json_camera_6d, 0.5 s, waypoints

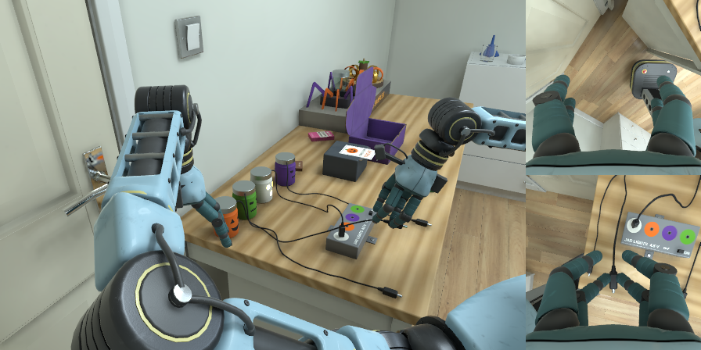R 249 81 763, -37 79 49, 28 -41 87, 25, tips 18 -22 131, 19 19 131, -19 11 130, -19 -11 130. L -128 106 621, 2 88 47, 98 -12 18, 112, tips 19 66 131, 19 -66 131, -19 -66 131, -19 66 131. Base. Camera 576, -2 -88 -47
{"right": {"position": [0.249, 0.081, 0.763], "rotation": [-0.888, -0.455, 0.068, 0.275, -0.406, 0.871], "gripper": 0.025, "thumb": [0.018, -0.022, 0.131], "index": [0.019, 0.019, 0.131], "middle": [-0.019, 0.011, 0.130], "ring": [-0.019, -0.011, 0.130]}, "left": {"position": [-0.128, 0.106, 0.621], "rotation": [-0.213, -0.459, 0.863, 0.977, -0.122, 0.176], "gripper": 0.112, "thumb": [0.019, 0.066, 0.131], "index": [0.019, -0.066, 0.131], "middle": [-0.019, -0.066, 0.131], "ring": [-0.019, 0.066, 0.131]}, "base": [0.000, 0.000, 0.000]}

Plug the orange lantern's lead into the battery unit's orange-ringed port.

{"right": {"position": [0.240, 0.032, 0.797], "rotation": [-0.571, -0.769, -0.287, 0.087, -0.404, 0.910], "gripper": 0.025, "thumb": [0.018, -0.022, 0.131], "index": [0.019, 0.019, 0.131], "middle": [-0.019, -0.036, 0.083], "ring": [-0.019, 0.036, 0.083]}, "left": {"position": [-0.128, 0.106, 0.621], "rotation": [-0.213, -0.460, 0.862, 0.977, -0.120, 0.177], "gripper": 0.112, "thumb": [0.019, 0.066, 0.131], "index": [0.019, -0.066, 0.131], "middle": [-0.019, -0.066, 0.131], "ring": [-0.019, 0.066, 0.131]}, "base": [0.000, 0.000, 0.000]}
